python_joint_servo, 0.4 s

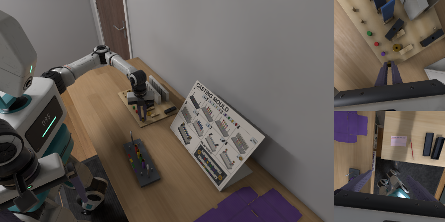R joints 144 62 -101 109 -52 115 -71, 320 -300 313, 0 0 -100, -82 -57 0, 128. L joints 93 65 -94 111 -89 88 -35, 423 315 43, 0 0 -100, 98 17 0, 13. Torso joints 329. Base. Camera 599 -490 822, -4 74 -67, 100 6 0
right.servo_j([2.509, 1.079, -1.762, 1.909, -0.912, 2.013, -1.242])
right.gripper.move(0.128)
left.servo_j([1.625, 1.140, -1.640, 1.935, -1.561, 1.543, -0.602])
left.gripper.move(0.013)
torso.move(0.329)
base.move(0.000, 0.000, 0.000)

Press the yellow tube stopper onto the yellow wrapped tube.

right.servo_j([2.506, 1.084, -1.763, 1.917, -0.915, 2.008, -1.241])
left.servo_j([1.676, 0.928, -1.607, 1.935, -1.498, 1.595, -0.391])
left.gripper.move(0.000)
torso.move(0.331)
